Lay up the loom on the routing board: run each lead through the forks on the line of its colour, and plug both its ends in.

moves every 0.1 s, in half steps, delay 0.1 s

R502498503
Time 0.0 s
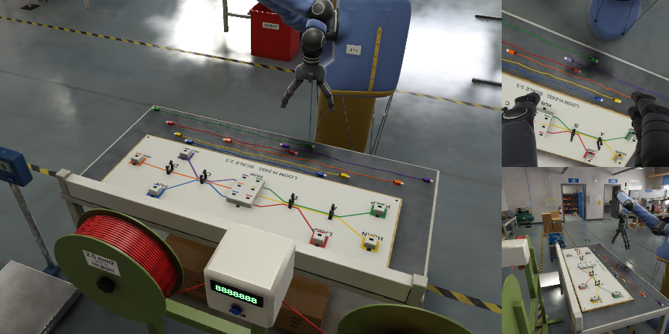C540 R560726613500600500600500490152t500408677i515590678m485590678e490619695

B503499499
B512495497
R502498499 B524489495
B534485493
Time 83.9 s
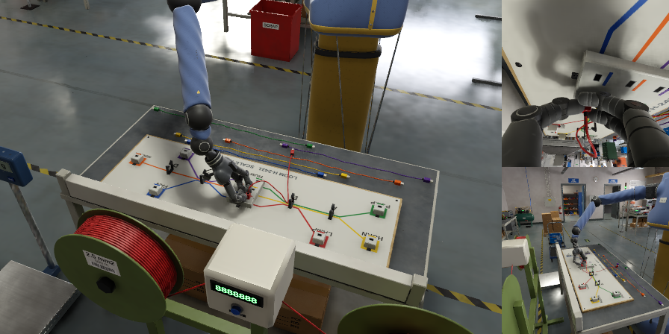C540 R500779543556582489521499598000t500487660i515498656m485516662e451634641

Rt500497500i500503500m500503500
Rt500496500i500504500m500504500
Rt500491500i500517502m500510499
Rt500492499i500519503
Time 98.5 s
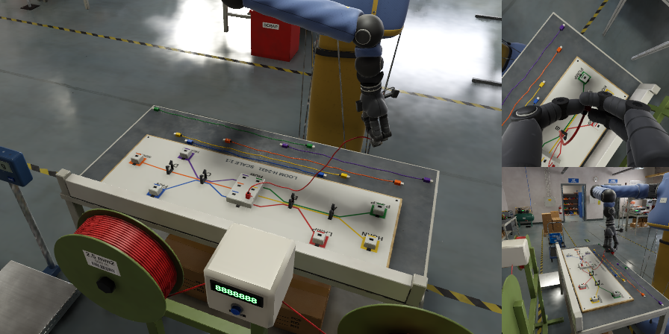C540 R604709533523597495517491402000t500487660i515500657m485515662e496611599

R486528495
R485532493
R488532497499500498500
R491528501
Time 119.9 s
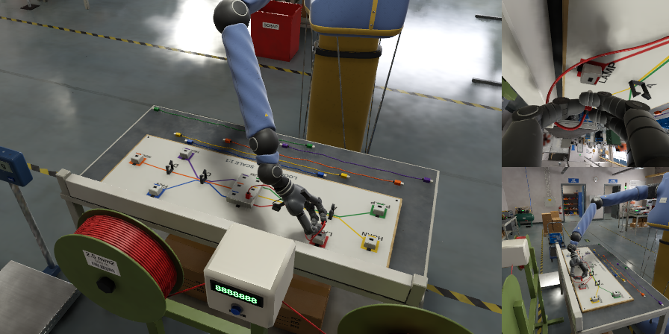C540 R561769496564575484522501597000t500488661i515500657m485516663e492635604

hold
R502500503
R502506503
R502514503502500499500
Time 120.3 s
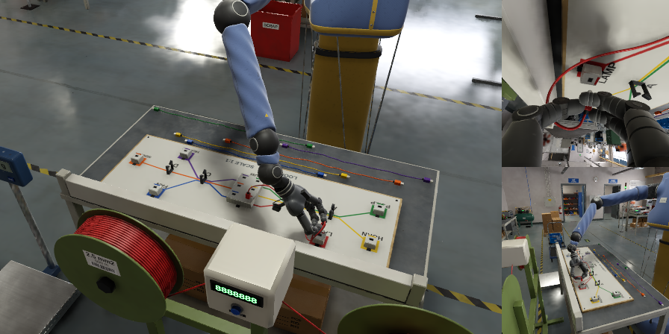C540 R561769496564575484522501597000t500488661i515500657m485516663e492636604

R504522505
R502522506
R501514504
R501504502
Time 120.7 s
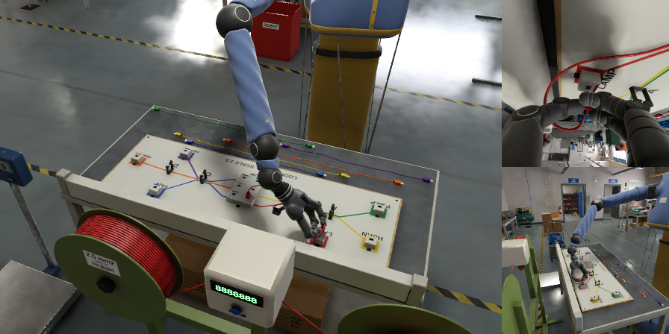C540 R561774496564575485522500598000t500488661i515500657m485516663e494640603

hold
hold
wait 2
R503498500
R504500499
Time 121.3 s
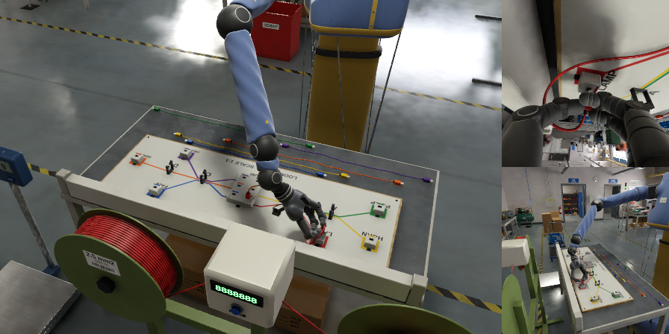C540 R561775496564575485522500597000t500488661i515500657m485516663e494640603

R504502499
R506502501
R506502501
R502496503
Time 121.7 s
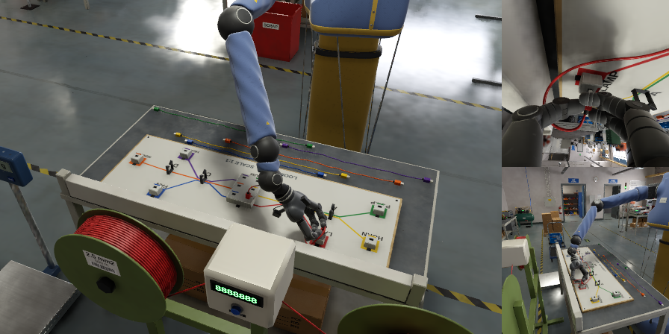C540 R561775496564575485522500597000t500488661i515500657m485516663e495641603

R502496503t500512491i500498499m500484492
hold
hold
Rt500512492
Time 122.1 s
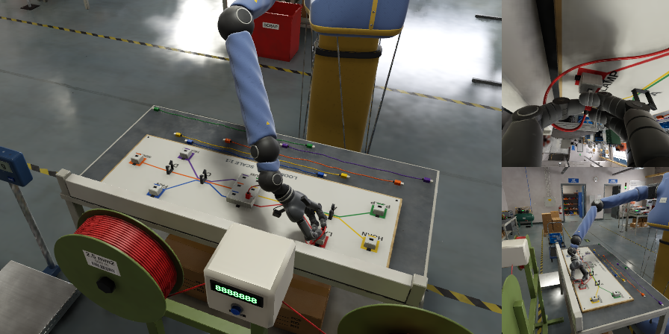C540 R561775496564575485522500597000t500488660i515500657m485516663e496641603

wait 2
R503496500t500511492
R505498496502498499500
R506498495
R506498495500500500500
R503500500492504499500
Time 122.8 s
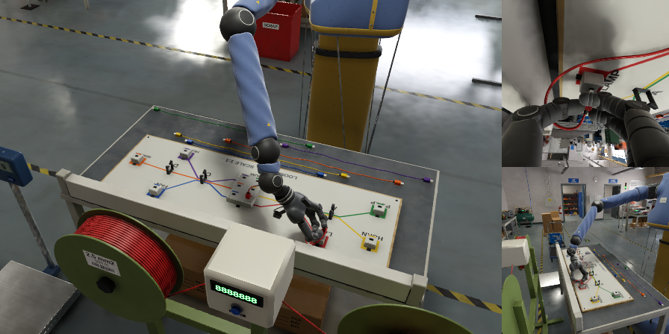C540 R562775495565575486521499598000t500488660i515500657m485516663e497642602

R501500504483506493500
R496500508480502492500t500513491i500497498m500482491
R497498507484494495500t500515489i500495497m500481490
R502498506486486495500t500517488i500494496m500479489
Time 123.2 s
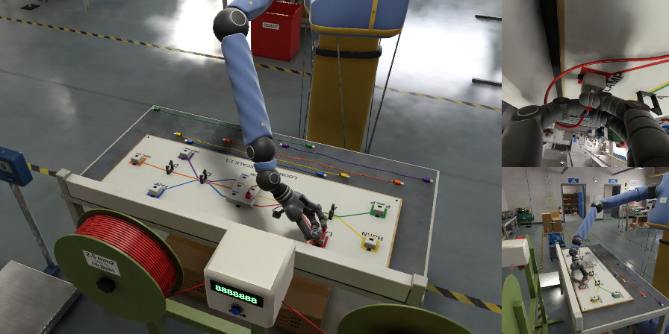C540 R562776495567570477523509597000t500488660i515500657m485516663e491644606

R502500503488486494500t500519486i500492495m500478487
R499502506487496492500t500521484i500491494m500476486
R499500508489510491500
R496500508491510491500
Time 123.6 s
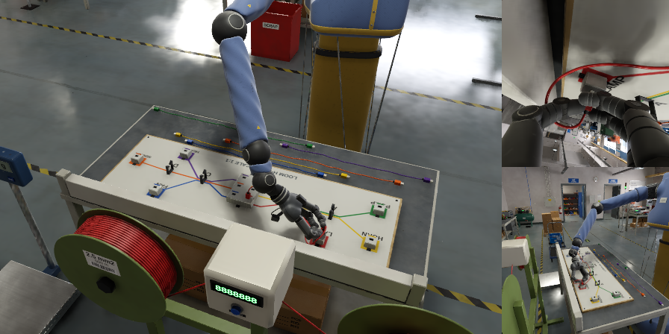C540 R562776496572565475518517597000t500488660i515499657m485516663e490648608

R497502507495498494500
R500502503498494497500
hold
hold
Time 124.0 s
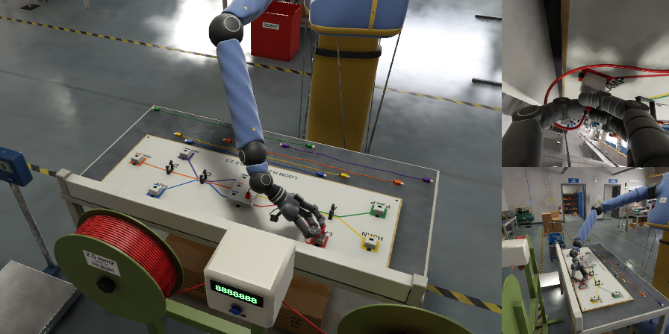C540 R561776496574561473519519596000t500489660i515499657m485516663e487651611

hold
R494500505501502502500
R492498506502504503500
R491500504504500499500
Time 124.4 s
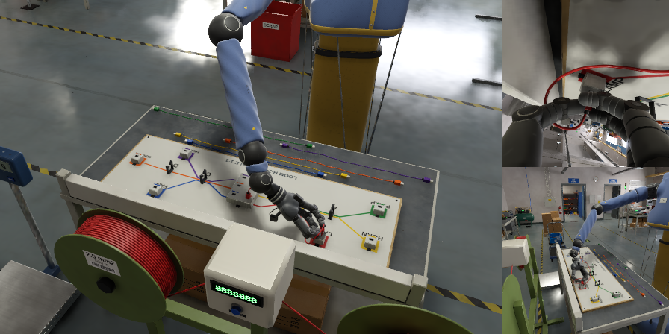C540 R561776497574562473519519596000t500489660i515499657m485516663e487651611

R492502503503496493500
R495502506495502496500
R497502510491510504500
R502500506497506507500
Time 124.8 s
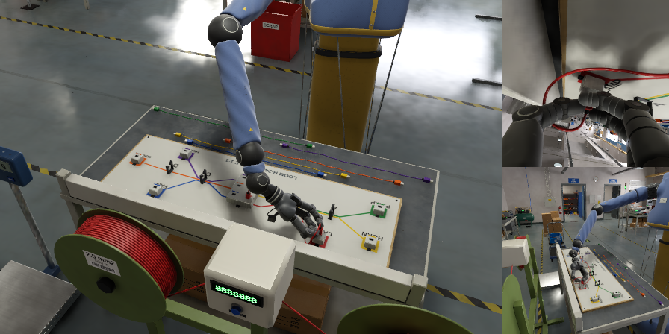C540 R559776497575560472521520596000t500489660i515499657m485517664e486652613

R506498498505498506500
R508498497505496504500t500519486i500493495m500476486
hold
Rt500520485i500492494
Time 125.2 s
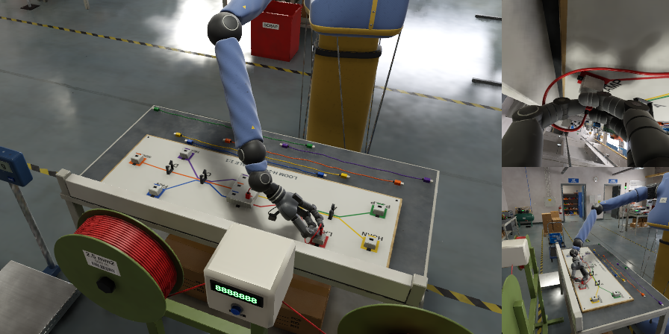C540 R560776497573563473520519596000t500489660i515499657m485517664e486650612

hold
R503498500501500502500
R504498499503500508500
R506498501505500514500
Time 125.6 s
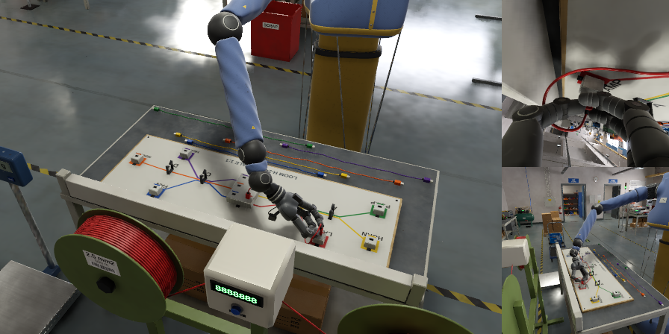C540 R560776497572564473519518596000t500489660i515499657m485517664e486650611

R504498502509502519500
R501498502509502523500
R501498502510500525500e530476473
R503500500510498525500t500518487i500493496m500477487
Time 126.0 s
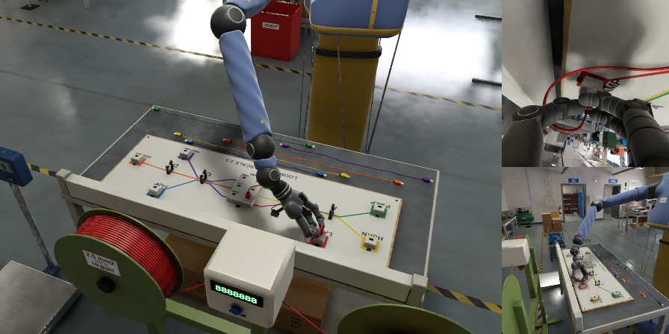C540 R560776497562575477518515597000t500489660i515499657m485517664e489642607

R503502500510498520500t500520485i500492494m500475485e537492476
R503504500506498515500
R501508502505502506500
R501512502503506498500
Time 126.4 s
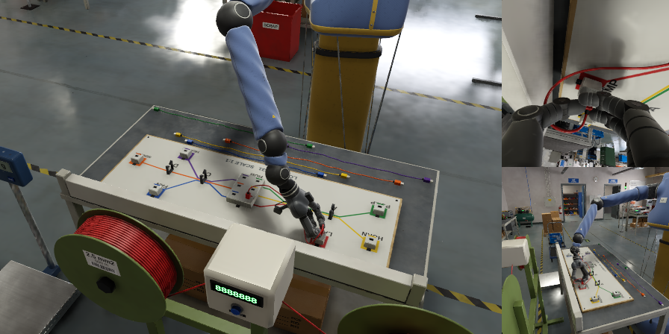C540 R560776497553583482515512598000t500489659i515499656m485517664e494638603

R501514502498500501500
R502516503494494509500
R504518502497496507500
R504520502502502499500
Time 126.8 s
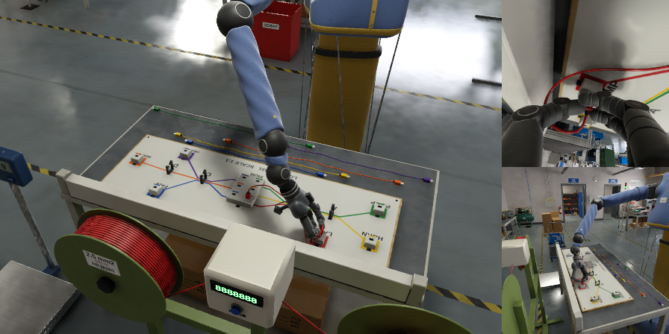C540 R560777497552583481514513598000t500489659i515499656m485517663e495638603

hold
R502520503501502502500
hold
hold
